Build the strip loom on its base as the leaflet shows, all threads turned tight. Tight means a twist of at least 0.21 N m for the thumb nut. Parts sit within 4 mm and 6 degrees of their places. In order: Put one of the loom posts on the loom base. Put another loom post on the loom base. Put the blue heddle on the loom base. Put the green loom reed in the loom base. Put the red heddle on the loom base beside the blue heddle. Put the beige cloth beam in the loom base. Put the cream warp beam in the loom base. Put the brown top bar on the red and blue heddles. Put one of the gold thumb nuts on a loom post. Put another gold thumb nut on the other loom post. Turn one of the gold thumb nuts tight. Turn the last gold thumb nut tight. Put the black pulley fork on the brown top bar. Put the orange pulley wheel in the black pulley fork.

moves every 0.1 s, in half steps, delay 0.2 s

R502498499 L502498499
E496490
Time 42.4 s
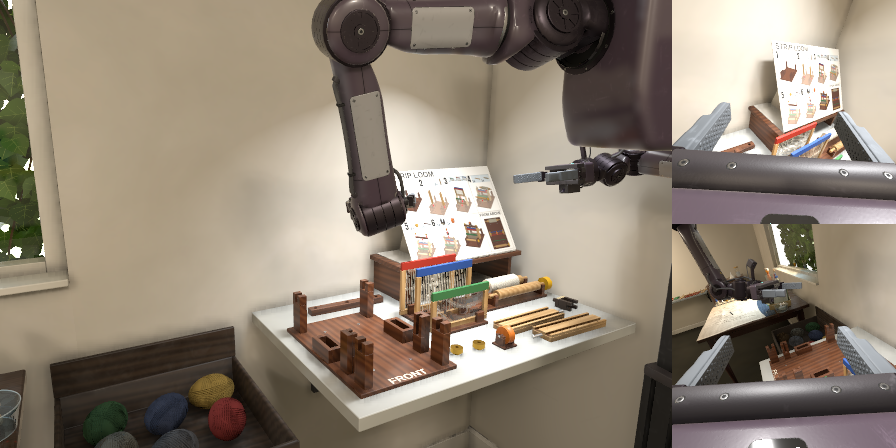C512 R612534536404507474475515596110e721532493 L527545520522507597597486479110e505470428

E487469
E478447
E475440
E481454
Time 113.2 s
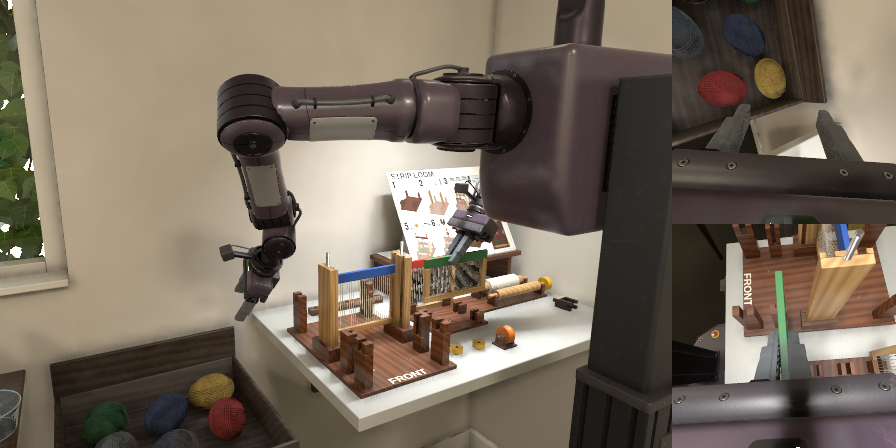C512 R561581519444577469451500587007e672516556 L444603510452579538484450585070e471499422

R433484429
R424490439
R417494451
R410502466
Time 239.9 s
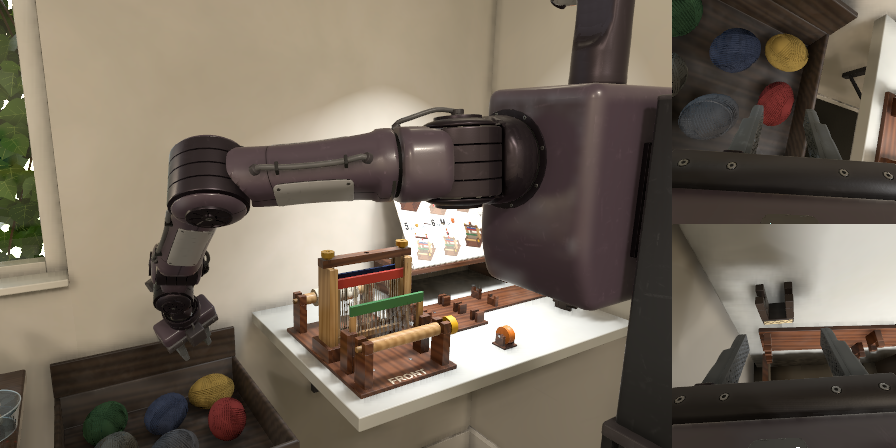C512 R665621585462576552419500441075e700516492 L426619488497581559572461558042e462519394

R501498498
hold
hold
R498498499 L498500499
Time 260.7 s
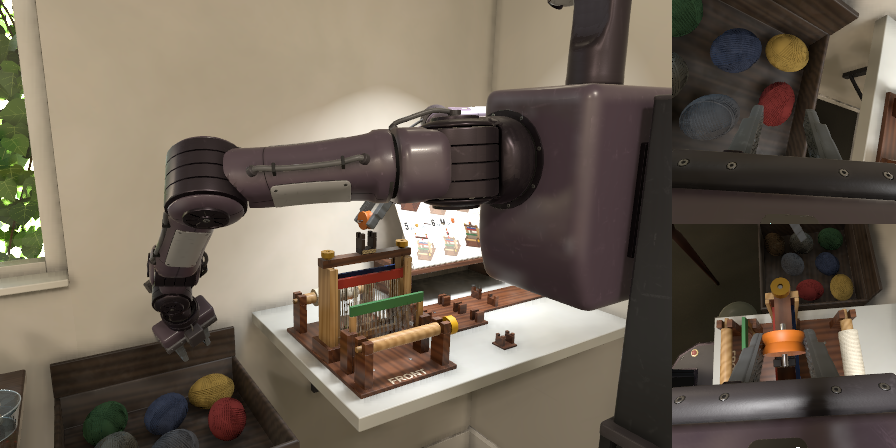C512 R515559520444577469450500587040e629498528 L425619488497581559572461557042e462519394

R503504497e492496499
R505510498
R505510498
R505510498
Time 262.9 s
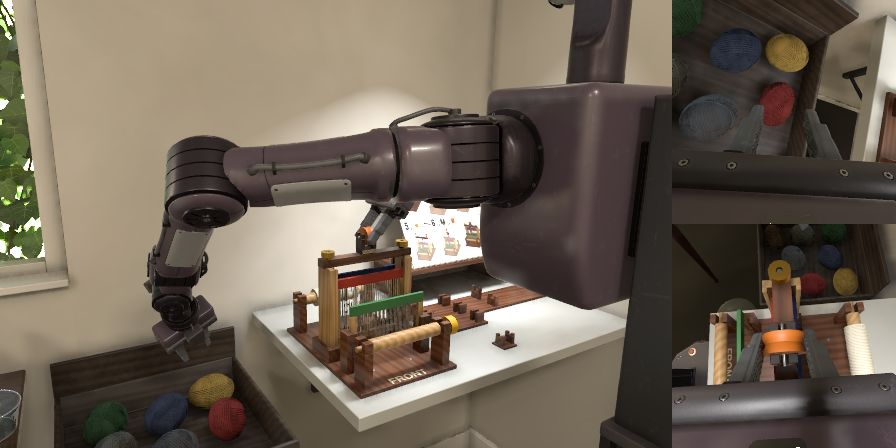C512 R515568520444577468450500587040e629502528 L425619488497581559572461557042e462519394

hold
hold
R503498499
hold
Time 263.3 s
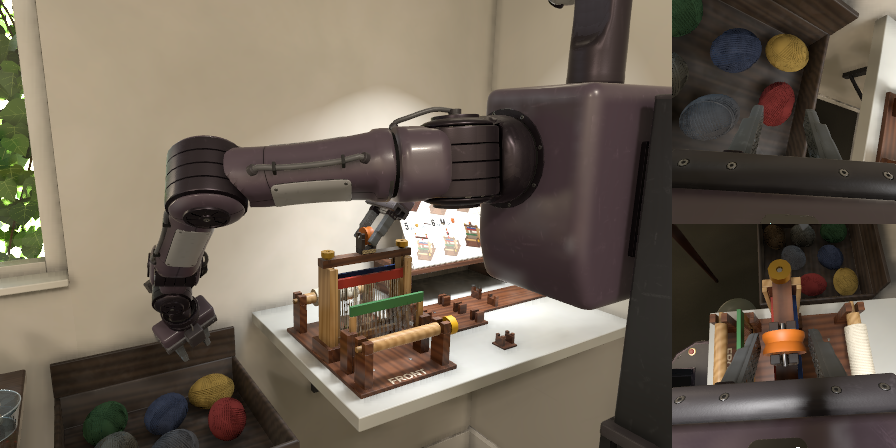C512 R515568520445577468450500587056e629502528 L425620488497581559572461557042e462519394

R504492500
R510476502
R517456505
R520446509
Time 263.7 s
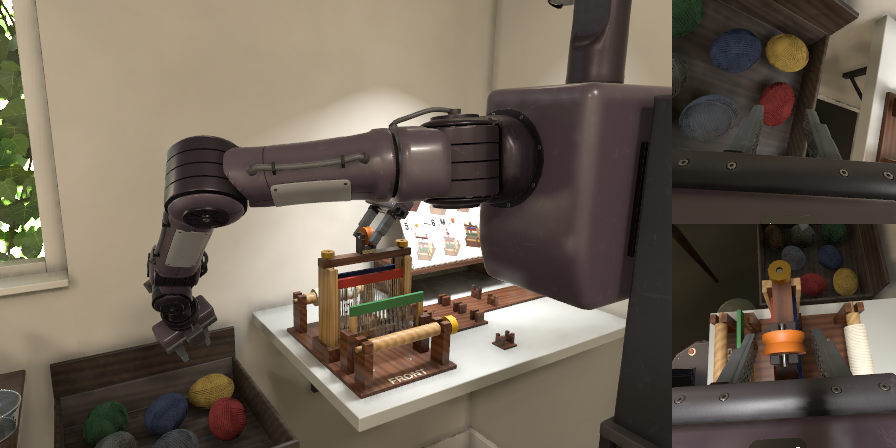C512 R515566520445577468450500587056e629501528 L425619488497581559572461557042e462519394

R520440509
R526430511
R528420512
R526426511
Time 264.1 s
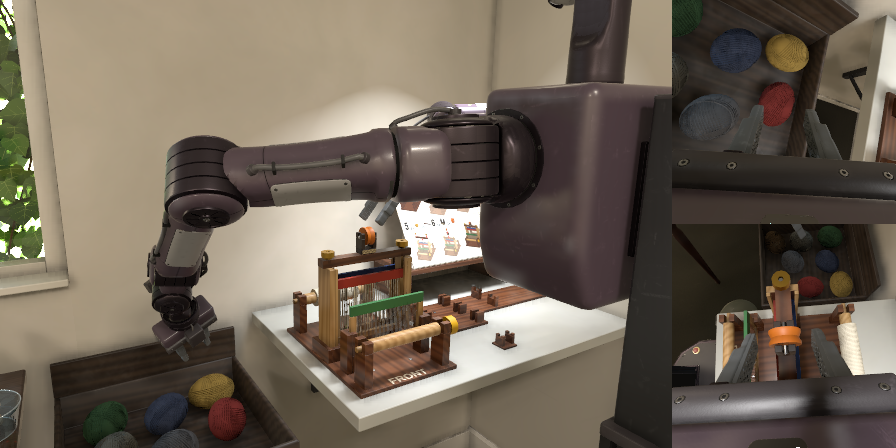C512 R520553522445577468451500587056e634495527 L425619488497581559572461557042e462519394

R520442509
R511468505
hold
R503500499
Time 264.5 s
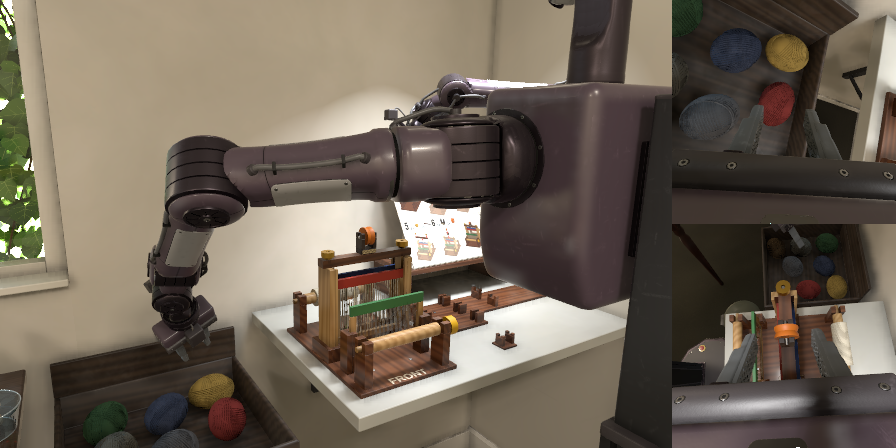C512 R524540524444577468451500587056e637489526 L425619488497580559572461557042e462519394

hold
hold
hold
hold
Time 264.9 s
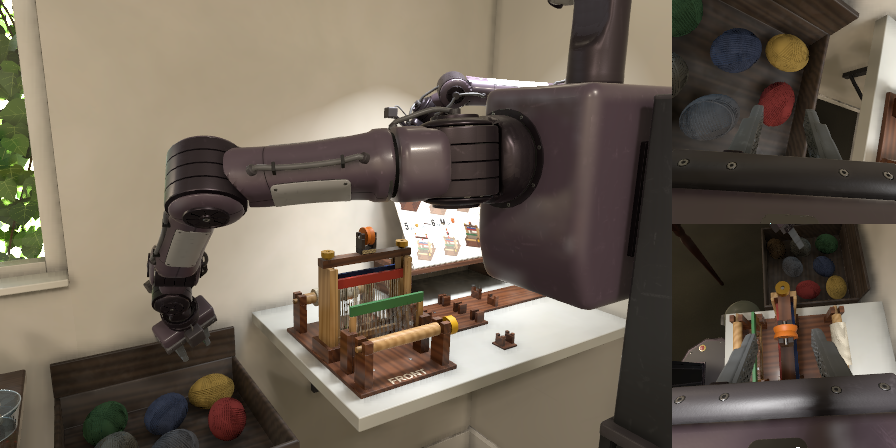C512 R523540525445577468450500587056e637489526 L425619488497581559572461557042e462519394

hold
hold
hold
hold
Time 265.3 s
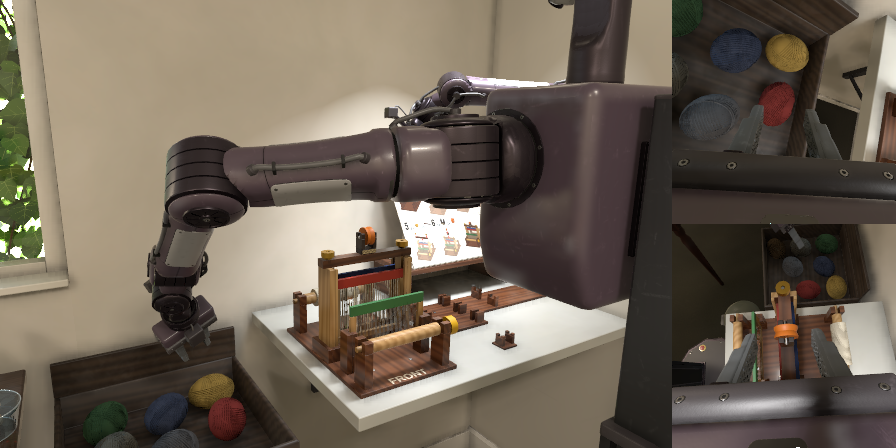C512 R523540525445577468450500587056e637489526 L425619488497581559572461557042e462519394

hold
hold
hold
hold
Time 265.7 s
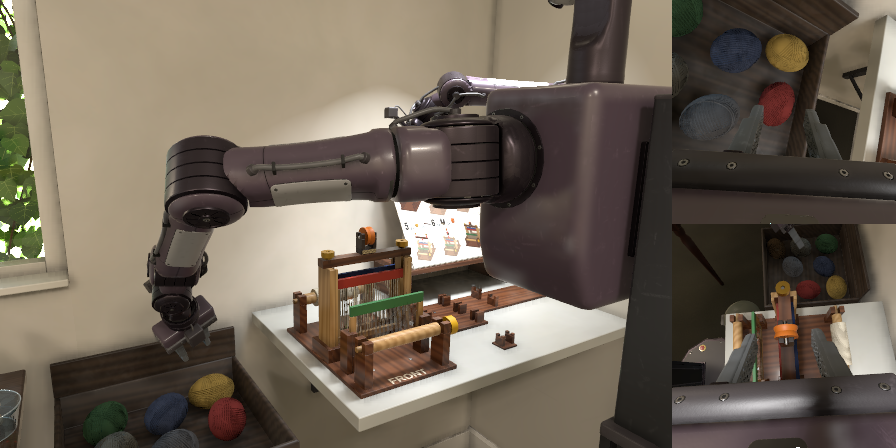C512 R523540525445577468450500587056e637489526 L425619488497581559572461557042e462519394

done
